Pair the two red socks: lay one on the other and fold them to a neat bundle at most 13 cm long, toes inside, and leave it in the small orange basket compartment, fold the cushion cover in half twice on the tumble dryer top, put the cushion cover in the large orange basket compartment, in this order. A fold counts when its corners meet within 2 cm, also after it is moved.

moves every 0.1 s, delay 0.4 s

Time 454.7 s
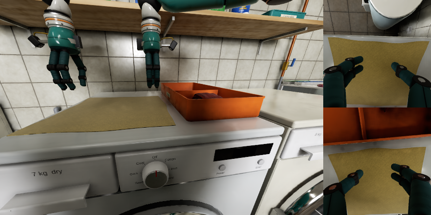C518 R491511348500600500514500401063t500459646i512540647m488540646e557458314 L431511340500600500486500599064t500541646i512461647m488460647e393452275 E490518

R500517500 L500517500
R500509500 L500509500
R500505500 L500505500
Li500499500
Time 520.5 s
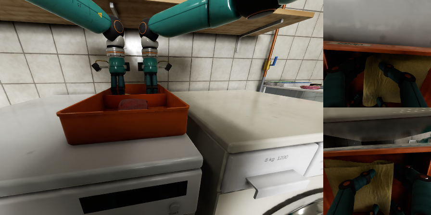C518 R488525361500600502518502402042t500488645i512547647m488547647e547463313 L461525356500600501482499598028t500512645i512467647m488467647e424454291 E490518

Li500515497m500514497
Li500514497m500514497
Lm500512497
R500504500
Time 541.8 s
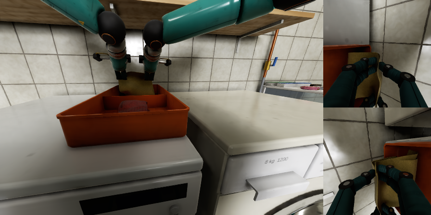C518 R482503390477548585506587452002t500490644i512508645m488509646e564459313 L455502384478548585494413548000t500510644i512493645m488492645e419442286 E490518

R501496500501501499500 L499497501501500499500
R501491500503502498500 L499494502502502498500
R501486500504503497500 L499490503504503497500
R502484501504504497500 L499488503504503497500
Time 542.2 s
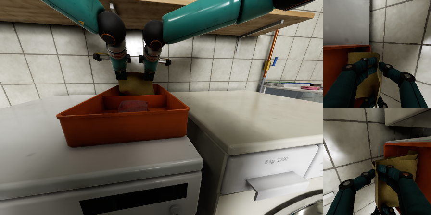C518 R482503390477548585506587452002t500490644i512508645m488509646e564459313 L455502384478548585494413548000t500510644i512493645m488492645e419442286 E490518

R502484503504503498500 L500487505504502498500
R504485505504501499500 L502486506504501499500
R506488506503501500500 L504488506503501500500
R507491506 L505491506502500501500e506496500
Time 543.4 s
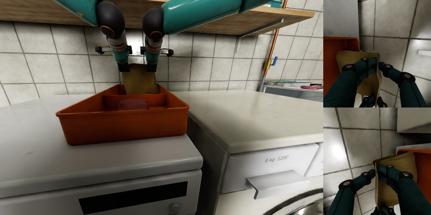C518 R485494392483541590506591459002t500490644i512508645m488509646e564455313 L458493387484541590494409541000t500510644i512493645m488492645e418440285 E490518

R493502493499500499500 L492503492498499500500
R493502493499500499500 L492503493
R494504494498500500500 L493504494499500499500
R496505495498500499500 L494505495499500499500
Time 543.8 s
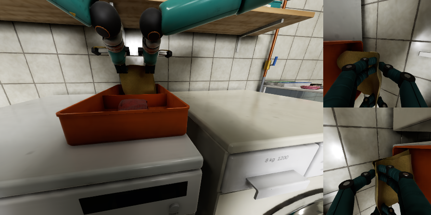C518 R483495388483542589506591458002t500490644i512508645m488509646e563455313 L456495384484542589494409542000t500510644i512493645m488492645e414439284 E490518

R498506497 L496506497498500499500
R499505499499500499500 L498505499
L499503500
hold
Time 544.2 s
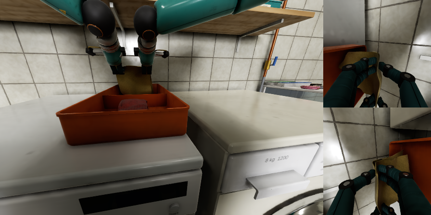C518 R480496385483544588506590456002t500490644i512508645m488509646e561455313 L453496381484544588494410543000t500510644i512493645m488492645e411439282 E490518

hold
hold
hold
hold
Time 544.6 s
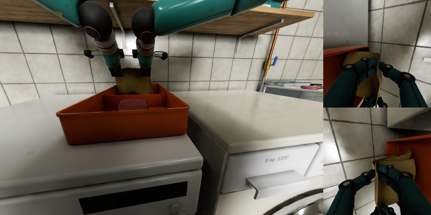C518 R480498385484545588507589455002t500490644i512508645m488509646e560456313 L452498380484545588493411545000t500510644i512493645m488492645e411440282 E490518

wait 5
R503500501 L502499500
R507499501 L505499500
R510499501 L508498500e507497502
R511499501 L510498500e509495502
R511500500 L510499501e508499503
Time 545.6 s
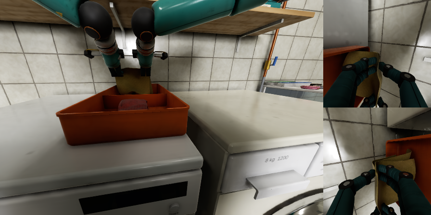C518 R480498385484545588507589455002t500490644i512508645m488509646e560456313 L453498380484545588493411545000t500510644i512493645m488492645e411440283 E490518

R510500501 L508501501e506502503
R509500501 L507501501e506501503
R508501501 L507501500
R507499501 L506499500
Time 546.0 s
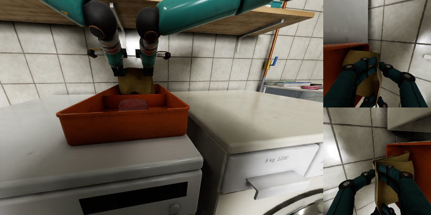C518 R484498385484545588507589455002t500490644i512508645m488509646e564455313 L456498380484545588493411545000t500510644i512493645m488492645e415439284 E490518

R506503500 L504503500
hold
hold
hold
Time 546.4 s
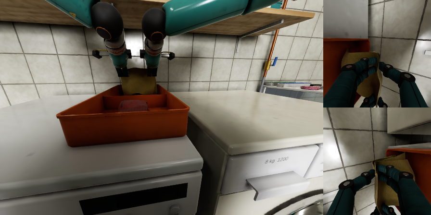C518 R487499385484545588507589455002t500490644i512508645m488509646e567456313 L460499380484545588493411545000t500510644i512493645m488492645e417441285 E490518

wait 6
R500503502500500501500 L499500500499499500500
R499506503499499502500 L498501500499498501500
R497509505498498502500 L497502501499498502500
R497509506498498502500 L497502501498498503500
R497511505498497503500 L498502499498497503500
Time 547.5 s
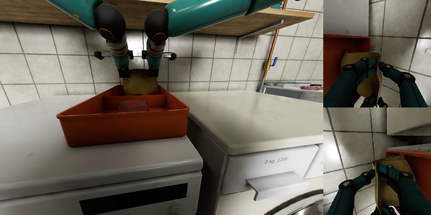C518 R488499385484545588507589455002t500490644i512508645m488509646e568456313 L461499380484545588493411545000t500510644i512493645m488492645e418441285 E490518

R498512503498497503500 L499502497497497503500
R499512501497498503500 L501504496496498503500
R500511499495498503500 L502504494496497503500
R501511495494497501500 L502505491495497501500
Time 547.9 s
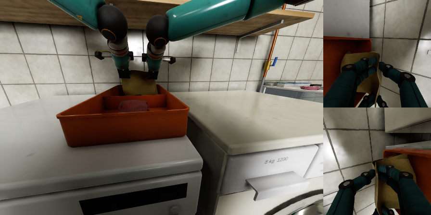C518 R486503387480547586505588453002t500490644i512508645m488509646e568458313 L460500381480547586495412547000t500510644i512493645m488492645e420441286 E490518

R502509492494497500500 L503505488494498500500
R502508491493497499500 L503505486493498499500
R502508490492497498500 L504506486492497498500
R502507489491497497500 L503507486492497497500
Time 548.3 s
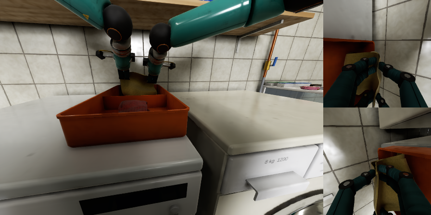C518 R486508387475551582503586448002t500490644i512508645m488509646e570460313 L460502378474551582496414552000t500510644i512493645m488492645e422440286 E490518

R502507489491498497500 L503507486492498497500e499496498
R501507490491498497500 L502507486491498497500e499496498
R501508490491498496500 L502508487491498496500e499498499
R502506492492498496500 L502507490492498497500
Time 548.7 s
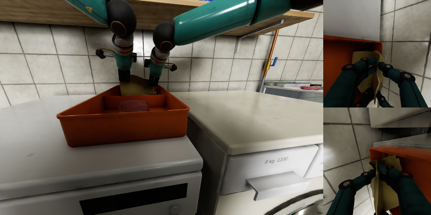C518 R487511382472560575508580440002t500490644i512508645m488509646e572459312 L462505372472560575492421560000t500509644i512493645m488492645e423439286 E490518

R501504493493498497500 L502505492494499498500
R501503496 L501504495496499498500
L500501498
L500500500500500500500
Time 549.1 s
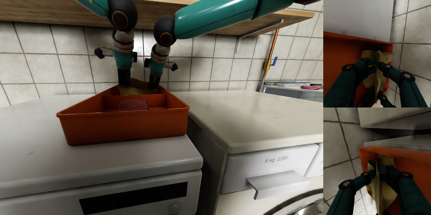C518 R487514378473570566513571431002t500490644i512508645m488510646e571456312 L462508367473570566486430570000t500509644i512493645m488492646e422438286 E490518

hold
hold
hold
hold
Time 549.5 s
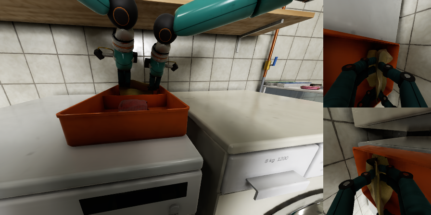C518 R487515376474573562516567428002t500490644i512508645m488510646e571456312 L463510365474574562484433573000t500509644i512493645m488492646e422438286 E490518

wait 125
R501502498497500499500 L500502497497500499500
R501505496494500497500 L501505495494500497500
R501506494492499496500 L501509493492499495500
R502507493490498495500t500523487e492496501 L501511492490498495500
R502507493488498494500e489496501 L501511492489499495500
R502508492488499494500e489499501 L501511492489499494500
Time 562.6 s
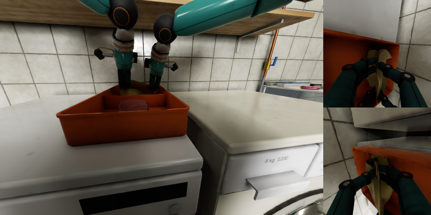C518 R488516376474576560516565426002t500490644i512508645m488510646e570456312 L463511364475576560484435575000t500509644i512493645m488492646e422439286 E490518

R501506494489500495500e488500501 L501510493490499494500
R500507495490500494500 L500511494490500494500
R500505496490499494500 L500510496490500494500
R500506495490499495500 L500510496490500495500
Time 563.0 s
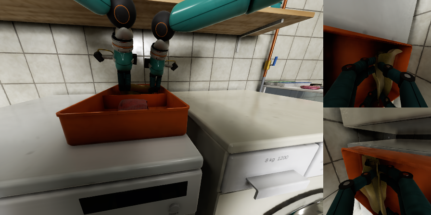C518 R489519372480586547523551417002t500491643i512509646m488510646e567454313 L464515360480586547478449583000t500509644i512492645m488492646e420441287 E490518

R501505496492500496500 L501508496492500496500
R500503497494500497500 L500506498494500496500
R500501499497500498500 L500504499
R500501500
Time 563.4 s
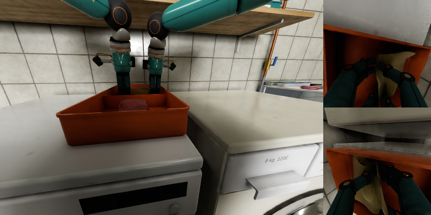C518 R489521370487593533527536411001t500491643i512509646m488510646e561456313 L464520358487593533473464589000t500509643i512492646m488492646e419446287 E490518

hold
hold
hold
hold
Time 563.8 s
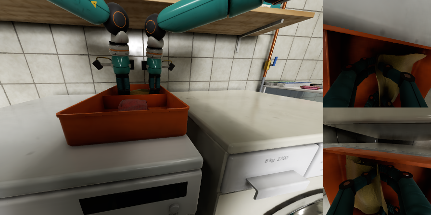C518 R489523369491596526528528408001t500491643i512509646m488511646e558457313 L464523356491596526472472592000t500509643i512492646m488492646e419448288 E490518

L499499500
R500497500502501500500 L499497501502500501500
R499493501505501501500 L498493503505501502500
R499488503509502503500 L496487506509502503500
R499483504513503504500 L495482509513503504500
R498479504515504504500 L495479510515503504500
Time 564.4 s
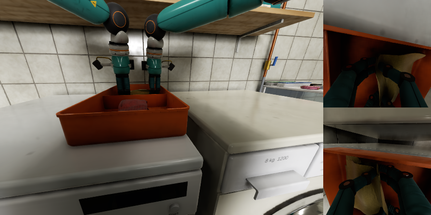C518 R489522369491596528528529409001t500491643i512509646m488511646e558456313 L464522357491596528472471591000t500509643i512492646m488492646e419447288 E490518

R497476505517504504500 L495476511516503504500
R497473506517504504500e508483496 L495473512517503504500e493483491
R497470506517503504500 L495472513518503504500e493485491
R498468504518503503500 L496470511518503504500e493486491
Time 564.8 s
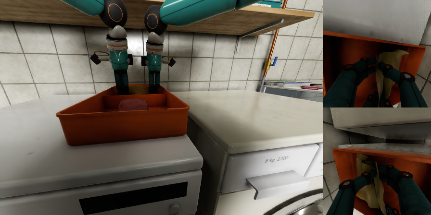C518 R488515371487588545522547414001t500491643i512509646m488511646e563452313 L462515361487588545478453586000t500509643i512492646m488492645e416442285 E490518

R498467501518503503500 L496468507517503504500
R500464497517503503500 L497465501517502503500
R501464492516502503500 L498465495516502502500
R502464485511501501500 L500466487510501502500e491484487
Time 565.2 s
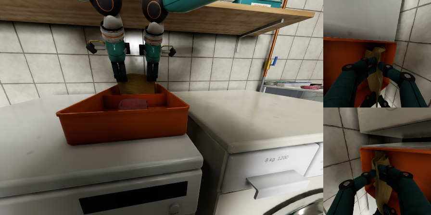C518 R487502373485573567515569429001t500491643i512509646m488510646e566445311 L460501367485573567485431571000t500509643i512492646m488492645e413435282 E490518

R503467477504501500500 L503468479504500501500e493480485
R505471469497501500500 L505471470497500500500e494478483
R506476464491500499500 L506475464491500499500e495478482
R505481466488499500500 L507478466488499501500e501479485
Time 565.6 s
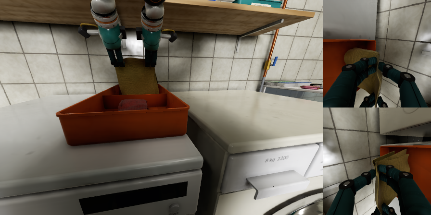C518 R487486370485555582510583445001t500491643i512509645m488510646e569438308 L460486365485556582490417555000t500509643i512492646m488492645e409430276 E490518

R504487470487497503500 L506483471487498503500e507483491
R503495476486496506500 L506487477486497506500e514484496
R502499481485496508500 L506488482485496508500
R501502483484496509500 L505490484484496509500
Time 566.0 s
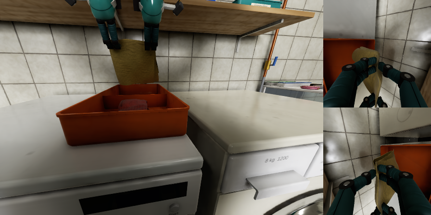C518 R489474356485563576510577437001t500491643i512509645m488510646e573430304 L462474351485563576490423563000t500509643i512492646m488492645e407420269 E490518

R501501483484496509500 L505490484484496509500
R501501483485495509500 L505490483485496509500
R501501483485495509500 L505490483485496509500
R501501483485495509500 L505490484485495509500
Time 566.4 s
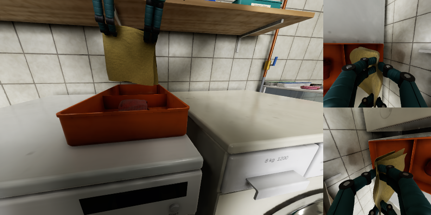C518 R490474346473576559506562422001t500491643i512509645m488510646e581430302 L464469341473576559494438578000t500509643i512492646m488492645e415414269 E490518

R500501483485495509500 L504491485485495510500
R501502483485496509500 L504491484485496510500i500520490
R501502484485496509500e514509497 L504491484485496509500
R501501484485495509500e512510498 L505491485485496508500
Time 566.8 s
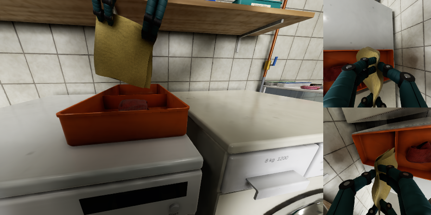C518 R490474337459583538505544410001t500491643i512509645m488510646e588434301 L466465333459583538495456590000t500509643i512492646m488492645e426411271 E490518

R501501485486496508500e511511499 L504492486486496508500
R500501489490497506500e508508499 L503494490490497506500
R500502493494498504500 L501497493494498504500
R500501497497499502500 L500498497497499502500
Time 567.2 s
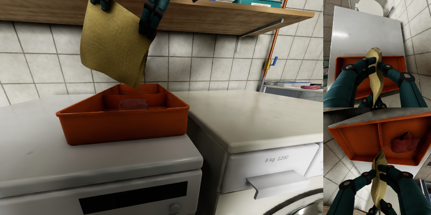C518 R490475330446583516506523403001t500491643i512509645m488510646e594438301 L467461326446583516494477597000t500509643i512492646m488492645e437411273 E490518

hold
R500500500
hold
hold
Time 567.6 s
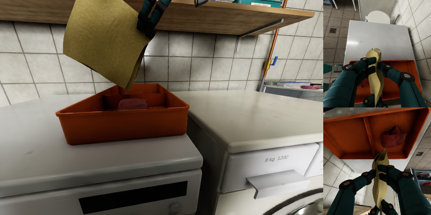C518 R490475326440580506508513401001t500491643i512509645m488510646e596441300 L468458322440580505492487599000t500508643i512492646m488492646e442412274 E490518

hold
hold
hold
hold
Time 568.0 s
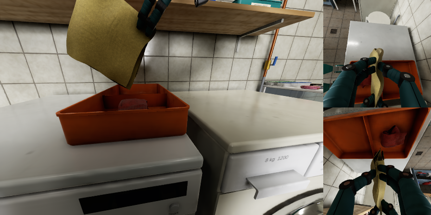C518 R490475326440580506508513401001t500491643i512509645m488510646e596441300 L468459322440580505492487599000t500508643i512492646m488492646e442412274 E490518

hold
hold
hold
hold
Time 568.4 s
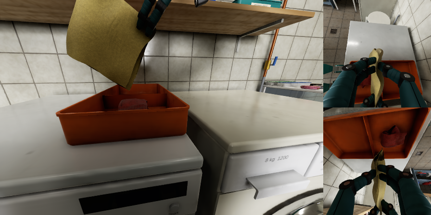C518 R490475326440580506508513401001t500491643i512509645m488510646e596441300 L468459322440580505492487599000t500508643i512492646m488492646e442412274 E490518

hold
hold
hold
hold
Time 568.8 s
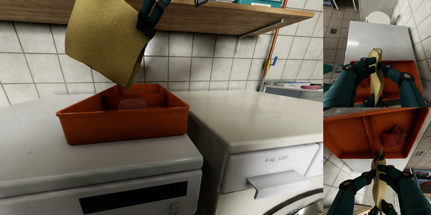C518 R490475326440580506508513401001t500491643i512509645m488510646e596441300 L468459322440580505492487599000t500508643i512492646m488492646e442412274 E490518

hold
hold
hold
hold
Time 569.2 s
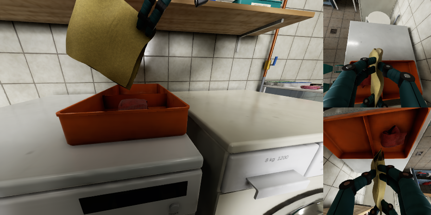C518 R490475326440580506508513401001t500491643i512509645m488510646e596441300 L468459322440580505492487599000t500508643i512492646m488492646e442412274 E490518

hold
hold
hold
Rt500516492i500487494m500485493
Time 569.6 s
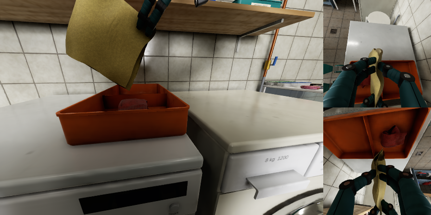C518 R490475326440580506508513401001t500491643i512509645m488510646e596441300 L468459322440580505492487599000t500508643i512492646m488492646e442412274 E490518

Rt500501499i500500499m500499498
Rt500489502i500511501m500509500
Rt500486502i500512501m500511500
Rt500486502i500512501m500511501
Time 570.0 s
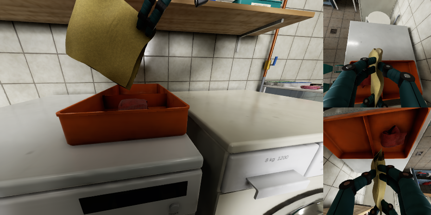C518 R490475326440580506508513401001t500491643i512509646m488510646e596441300 L468459322440580505492487599000t500508643i512492646m488492646e442412274 E490518

Rt500493501i500506501m500506501
Rt500499500i500501500m500501500
hold
hold
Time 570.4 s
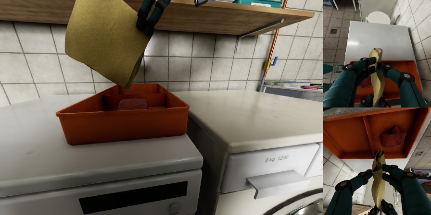C518 R490475326440580506508513401024t500479645i512520647m488520646e596441300 L468459322440580505492487599000t500508643i512492646m488492646e442412274 E490518

hold
hold
hold
hold
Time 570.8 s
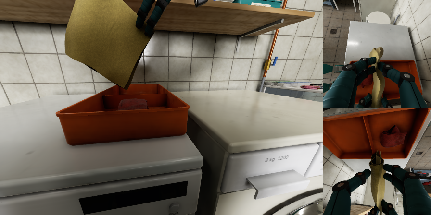C518 R490475326440580506508513401027t500477645i512521647m488521647e596441300 L468459322440580505492487599000t500508643i512492646m488492646e442412274 E490518

hold
hold
hold
hold
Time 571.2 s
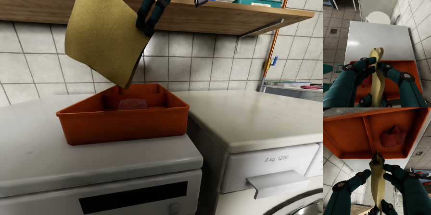C518 R490475326440580506508513401027t500477645i512521647m488521647e596441300 L468459322440580505492487599000t500508643i512492646m488492646e442412274 E490518

hold
hold
hold
hold
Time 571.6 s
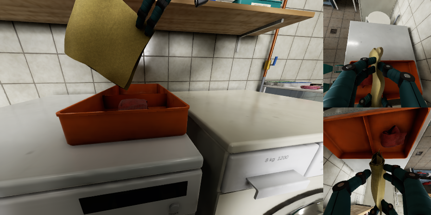C518 R490475326440580506508513401027t500477645i512521647m488521647e596441300 L468459322440580505492487599000t500508643i512492646m488492646e442412274 E490518

hold
hold
hold
hold
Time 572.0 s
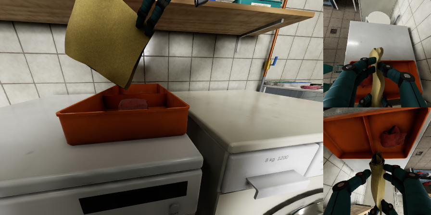C518 R490475326440580506508513401027t500477645i512521647m488521647e596441300 L468459322440580505492487599000t500508643i512492646m488492646e442412274 E490518

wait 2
R499501499503503501500
R498503499507506501500
R498503499509507501500 L500500499
R498503499509506501500
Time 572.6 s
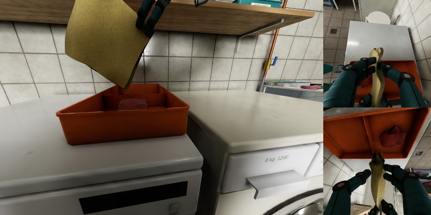C518 R490475326440580506508513401027t500477645i512521647m488521647e596441300 L468459322440580505492487599000t500508643i512492646m488492646e442412274 E490518

R499502500506504501500
hold
hold
hold
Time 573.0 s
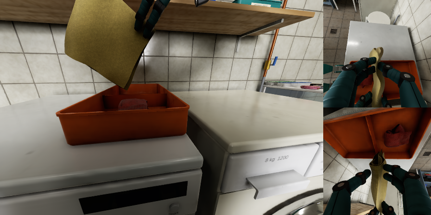C518 R490476326440578519500523403027t500478645i512521647m488521647e598439299 L468459322440580505492487599000t500508643i512492646m488492646e442412274 E490518

hold
hold
Rt500505500i500495500m500495500
hold
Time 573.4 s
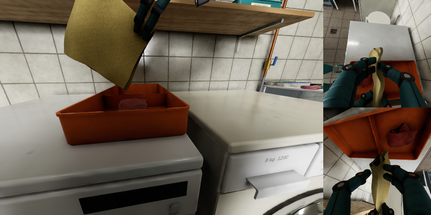C518 R489476326440576523498527404027t500478645i512521647m488521647e598439298 L468459322440580505492487599000t500508643i512492646m488492646e442412274 E490518

Rt500505500i500495500m500495500
Rt500505500i500495500m500495500
Rt500505500i500495500m500495500
Rt500505500i500495500m500495500
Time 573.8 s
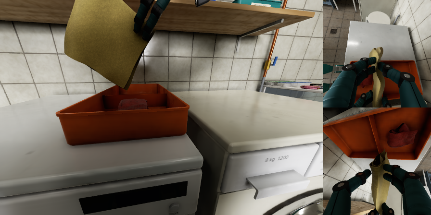C518 R490476326440577523498527404022t500480645i512519647m488519647e598439298 L468459322440580505492487599000t500508643i512492646m488492646e442412274 E490518

Rt500505500i500494500m500495500
Rt500505500i500494500m500495500
Rt500505500i500494500m500494500
Rt500507499i500493499m500494499
